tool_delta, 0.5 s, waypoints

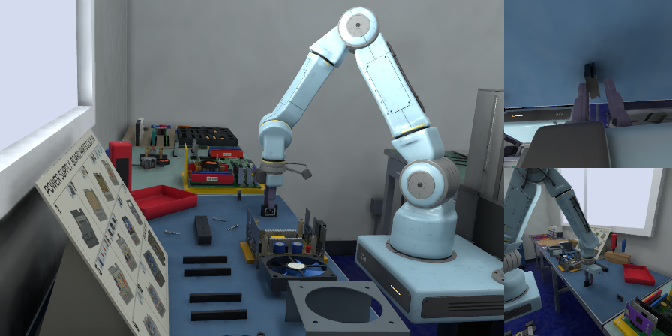R 71 373 1279, 0 100 0, -30 0 95, 22. Base. Camera 411, 1 21 98, 100 -6 0

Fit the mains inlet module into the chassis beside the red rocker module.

R500500500500500500478 B500500500
